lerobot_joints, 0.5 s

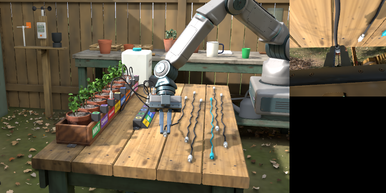R joints -48 55 -16 91 79 45 56, 488 472 80, -10 60 -79, -99 -17 0, 12. Torso joints 600. Base. Camera 325 1576 487, 20 -95 -25, -98 -21 1
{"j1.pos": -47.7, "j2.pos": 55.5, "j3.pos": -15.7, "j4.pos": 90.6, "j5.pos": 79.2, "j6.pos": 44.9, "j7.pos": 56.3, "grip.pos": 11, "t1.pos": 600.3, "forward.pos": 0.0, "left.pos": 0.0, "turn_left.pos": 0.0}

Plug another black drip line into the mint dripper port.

{"j1.pos": -52.8, "j2.pos": 57.2, "j3.pos": -27.5, "j4.pos": 71.4, "j5.pos": 51.9, "j6.pos": 61.4, "j7.pos": 73.8, "grip.pos": 0, "t1.pos": 600.3, "forward.pos": 0.1, "left.pos": 0.0, "turn_left.pos": 0.0}
